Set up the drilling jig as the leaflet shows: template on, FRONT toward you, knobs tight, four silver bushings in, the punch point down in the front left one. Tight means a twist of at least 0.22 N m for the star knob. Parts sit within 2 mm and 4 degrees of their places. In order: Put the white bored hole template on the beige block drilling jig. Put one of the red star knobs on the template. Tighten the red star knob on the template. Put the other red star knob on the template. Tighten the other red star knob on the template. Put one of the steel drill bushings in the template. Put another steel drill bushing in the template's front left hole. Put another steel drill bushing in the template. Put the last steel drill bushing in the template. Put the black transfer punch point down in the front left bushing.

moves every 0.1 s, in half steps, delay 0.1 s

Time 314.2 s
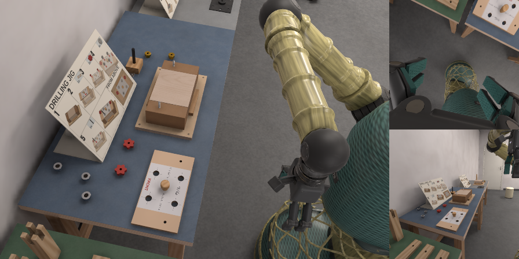C552 R573690344500600500508500600112e573641463

hold
R500494500
R500482500e500482500
R502466500e500464500
R502452498e500454500
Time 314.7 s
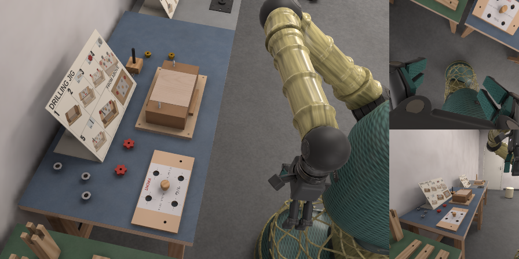C552 R573687344500600500508500600112e573640463

R500446498e502454498
R500450500e502456498
R500460500e500460500
R500462500e500460500
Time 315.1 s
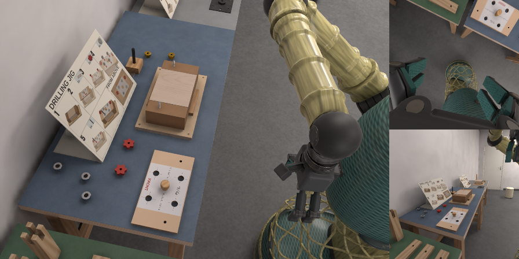C552 R573677344500600500508500600112e573630463

R500466500e498462500
R500480500e496472501
hold
hold
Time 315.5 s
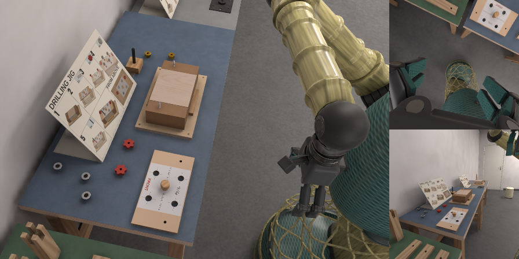C552 R573671344500600500508500600112e573622463

hold
hold
hold
B505500500
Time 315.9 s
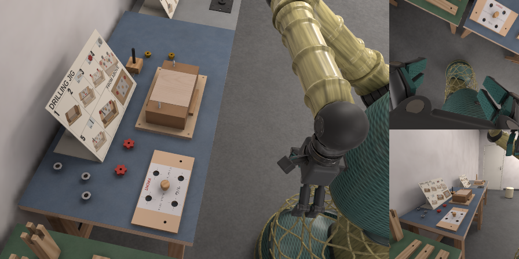C552 R573671344500600500508500600112e573622463

B517500500
B531500500
B543500500
B551500500
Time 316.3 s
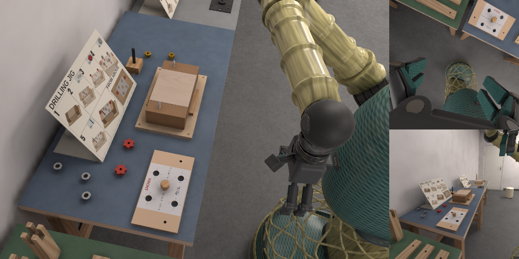C552 R564671345500600500508500600112e566622464

B554500500
B552500500
B543500499
B530500499
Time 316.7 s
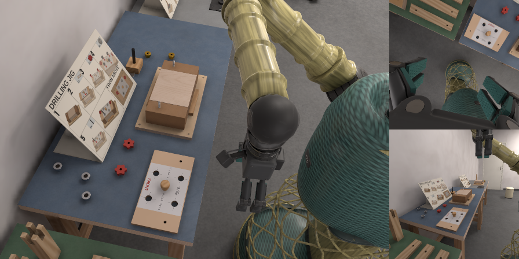C552 R541671347500600500508500600112e544622466

B515500500
hold
hold
hold
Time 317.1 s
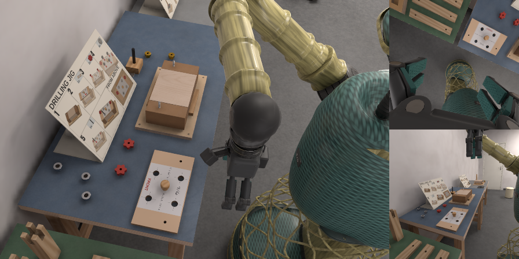C552 R536671347500600500508500600112e536622466

hold
hold
R501500496500502502500
R495504493497504503500
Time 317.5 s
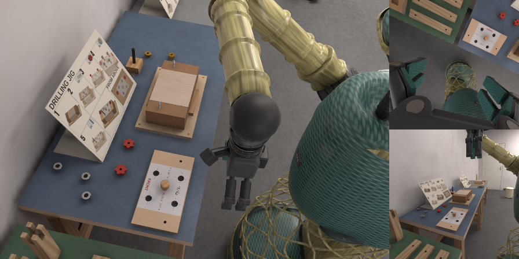C552 R536671347500600500508500600112e536622466

R488508489496508507500
R483510486493512511500
R480512479491514512500
R473514475490516516500
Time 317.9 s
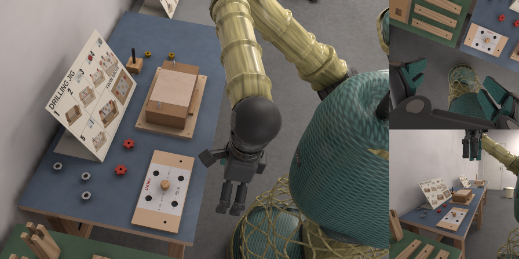C552 R533673344494600497515504599112e537621466

R467514472488518518500
R464514469483520521500
R458514466481522522500
R455512463476524523500e518478494
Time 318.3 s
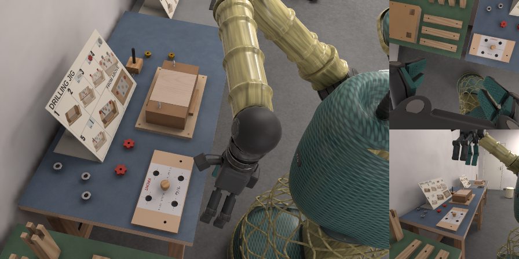C552 R526677338479597489527517595112e538619464

R454512459474522525500e522474493
R454508457472520526500e520474492
R454504457468518526500e520476492
R457502455466514525500e524474493
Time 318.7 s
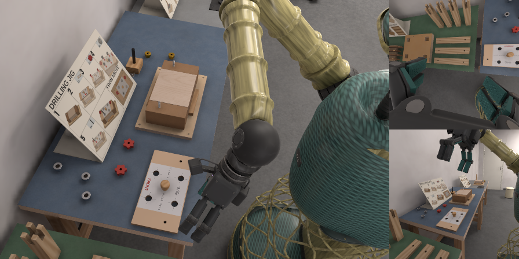C552 R515679329459588476537540584112e542614462

R461500456464510523500e526474492
R467496454463506520500e526472492
R475496455462502516500e527472490
R487498458462496512500e529472490
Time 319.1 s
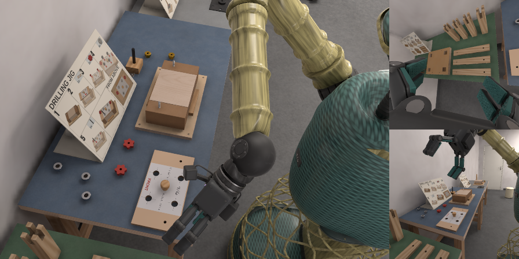C552 R507679319445572458534565567112e547608459

R497500460465490511500e531472491
R506502464468484505500e531472491
R511502470471480502500e530474494
R509496477477474501500e527476500
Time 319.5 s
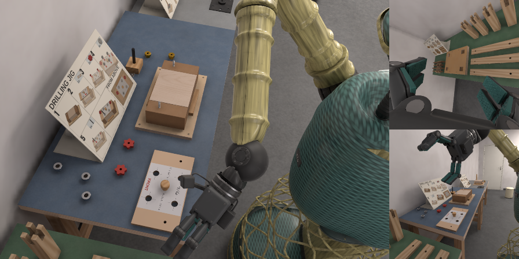C552 R506679311445556438526582551112e554602456

R509490488485468503500e521482509
R505484497490464506500e518486518
R505486507496460507500e516490522
R504490517503460507500e515490524
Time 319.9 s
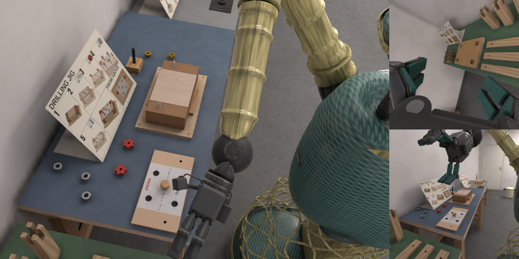C552 R508677309460547422511587547112e559598457

R506500528507462506500e513488523
R507510541514464503500e514490522
R507520551520466502500e516490520
R505532569528464502500e520488521
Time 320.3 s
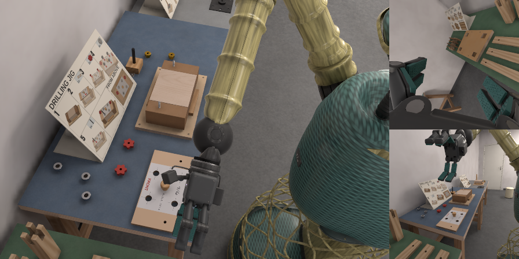C552 R510677314479551416495585552112e561596462

R500536582533468501500e518488520
R493536587535476500500e516488518
R490540590537480500500e515490514
R487538595537482500500e516490512
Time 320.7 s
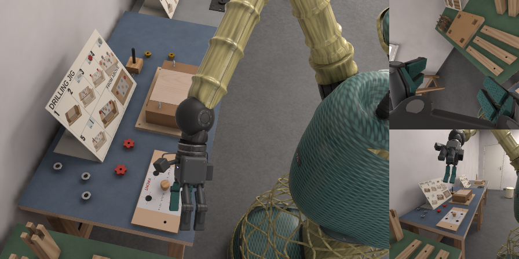C552 R509685332496569428481570569112e565594467

R484534601539486501500e516490512
R480530606541490499500e516492512
R479526604541494499500e515492507
R477522601539496501500e515492507
